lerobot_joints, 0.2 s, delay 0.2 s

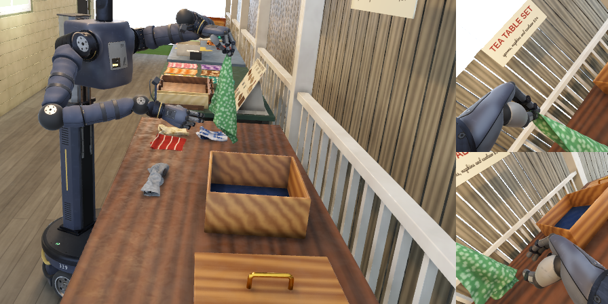R joints 22 48 -38 117 11 -30 121, 576 -126 206, 42 86 -28, 90 -44 -1, 25, tips 15 27 124, 24 67 126, 6 67 125, -10 40 66, -21 39 60. L joints 104 16 -82 98 36 -99 72, 622 30 437, 48 22 -85, -87 -3 -50, 0, tips 13 -42 125, 24 -47 125, 4 -49 126, -10 -43 56, -22 -42 51. Torso joints 694. Base. Camera 1338 -1705 686, -35 88 -33, 92 39 8
{"right_j1.pos": 22.1, "right_j2.pos": 47.5, "right_j3.pos": -37.7, "right_j4.pos": 116.8, "right_j5.pos": 11.3, "right_j6.pos": -30.1, "right_j7.pos": 121.0, "right_grip.pos": 26, "right_thumb_x.pos": 15.2, "right_thumb_y.pos": 26.7, "right_thumb_z.pos": 124.4, "right_index_x.pos": 23.9, "right_index_y.pos": 66.9, "right_index_z.pos": 125.5, "right_middle_x.pos": 6.2, "right_middle_y.pos": 67.2, "right_middle_z.pos": 125.2, "right_ring_x.pos": -10.3, "right_ring_y.pos": 39.7, "right_ring_z.pos": 65.9, "right_little_x.pos": -21.2, "right_little_y.pos": 38.8, "right_little_z.pos": 59.7, "left_j1.pos": 104.3, "left_j2.pos": 16.4, "left_j3.pos": -82.3, "left_j4.pos": 97.7, "left_j5.pos": 36.5, "left_j6.pos": -98.8, "left_j7.pos": 72.1, "left_grip.pos": 0, "left_thumb_x.pos": 12.8, "left_thumb_y.pos": -41.5, "left_thumb_z.pos": 124.5, "left_index_x.pos": 23.7, "left_index_y.pos": -46.8, "left_index_z.pos": 124.6, "left_middle_x.pos": 3.7, "left_middle_y.pos": -48.6, "left_middle_z.pos": 126.2, "left_ring_x.pos": -10.4, "left_ring_y.pos": -43.1, "left_ring_z.pos": 55.8, "left_little_x.pos": -22.0, "left_little_y.pos": -41.8, "left_little_z.pos": 50.9, "t1.pos": 693.7, "forward.pos": 0.0, "left.pos": 0.0, "turn_left.pos": 0.0}

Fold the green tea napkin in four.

{"right_j1.pos": 24.7, "right_j2.pos": 47.7, "right_j3.pos": -42.4, "right_j4.pos": 117.8, "right_j5.pos": 3.0, "right_j6.pos": -33.6, "right_j7.pos": 130.9, "right_grip.pos": 27, "right_thumb_x.pos": 15.4, "right_thumb_y.pos": 26.8, "right_thumb_z.pos": 124.4, "right_index_x.pos": 24.1, "right_index_y.pos": 67.3, "right_index_z.pos": 125.6, "right_middle_x.pos": 6.2, "right_middle_y.pos": 67.8, "right_middle_z.pos": 125.2, "right_ring_x.pos": -10.4, "right_ring_y.pos": 39.8, "right_ring_z.pos": 65.8, "right_little_x.pos": -20.9, "right_little_y.pos": 38.7, "right_little_z.pos": 59.8, "left_j1.pos": 104.5, "left_j2.pos": 15.1, "left_j3.pos": -82.8, "left_j4.pos": 95.7, "left_j5.pos": 36.1, "left_j6.pos": -100.2, "left_j7.pos": 72.9, "left_grip.pos": 0, "left_thumb_x.pos": 17.2, "left_thumb_y.pos": -60.5, "left_thumb_z.pos": 116.9, "left_index_x.pos": 21.2, "left_index_y.pos": -38.2, "left_index_z.pos": 121.1, "left_middle_x.pos": 4.9, "left_middle_y.pos": -38.7, "left_middle_z.pos": 120.9, "left_ring_x.pos": -10.6, "left_ring_y.pos": -42.8, "left_ring_z.pos": 55.6, "left_little_x.pos": -21.6, "left_little_y.pos": -41.8, "left_little_z.pos": 50.9, "t1.pos": 694.2, "forward.pos": -0.1, "left.pos": 0.0, "turn_left.pos": 0.0}
